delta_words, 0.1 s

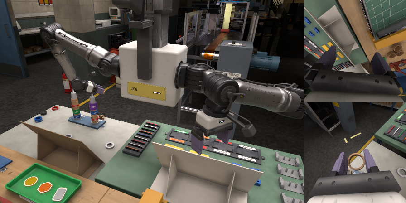R -349 571 1341, 81 44 39, 43 0 -90, 44. L 179 380 505, 0 100 0, -88 0 -48, 94. Base. Camera 865, 1 44 90, 100 -2 0

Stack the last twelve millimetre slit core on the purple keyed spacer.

R left 50 up 6 away 8 tipaway 0 close 10 L right 0 B500500500
